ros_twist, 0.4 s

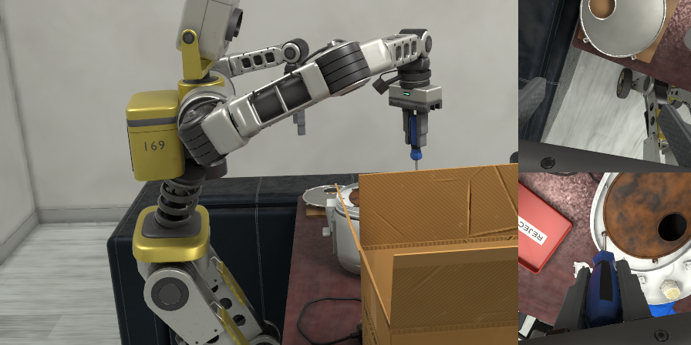R 493 -88 324, 2 -2 -100, -54 84 -3, 24. L 287 391 241, 0 0 -100, 0 -100 0, 110. Base. Camera 97 -1621 817, 3 94 -33, 100 -6 -7

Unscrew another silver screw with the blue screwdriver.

right_twist: {linear: {x: -0.003, y: -0.007, z: 0.000}, angular: {x: -0.01, y: -0.01, z: 2.02}}
right_gripper: {position: 0.000}
left_twist: {linear: {x: 0.000, y: 0.000, z: 0.000}, angular: {x: 0.00, y: 0.00, z: 0.00}}
left_gripper: {position: 0.110}
cmd_vel: {linear: {x: 0.000, y: 0.000}, angular: {z: 0.000}}
